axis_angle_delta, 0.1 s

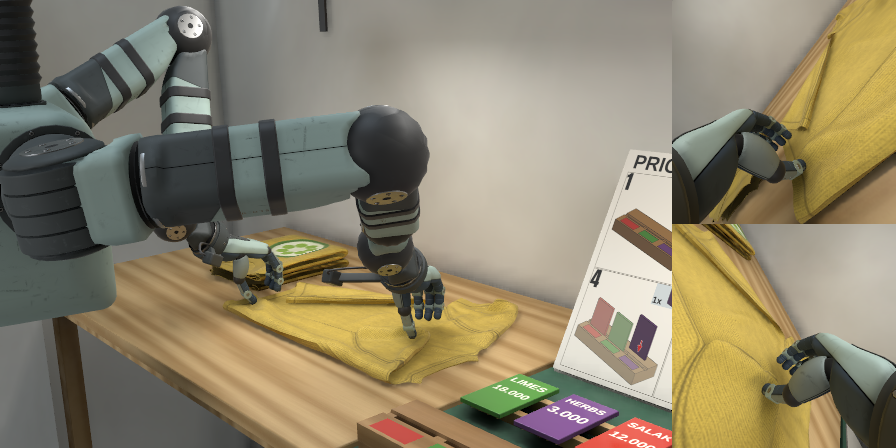R 552 -1 27, 19 16 -97, 72 65 25, 33, tips 12 17 104, 17 62 105, 4 62 105, -11 62 102. L 414 261 25, 26 6 -96, -94 -21 -26, 33, tips 13 -17 104, 18 -62 105, 3 -62 105, -11 -63 102. Base. Camera -22 -1080 465, 38 90 -23, 91 -40 -5

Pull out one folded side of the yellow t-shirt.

right position: 0.8 0.4 0.0; rotation: 0.57 -0.73 -0.37 2.7; gripper: 3.3; thumb: 0.0 0.0 0.0; index: 0.0 0.0 0.0; middle: 0.0 0.1 0.0; ring: 0.0 0.0 -0.1
left position: 0.7 0.2 0.0; rotation: 0.20 -0.98 -0.01 2.4; gripper: 3.3; thumb: 0.0 0.0 0.0; index: 0.0 -0.1 0.0; middle: 0.0 0.0 -0.1
base: 0.0 0.0 0.0
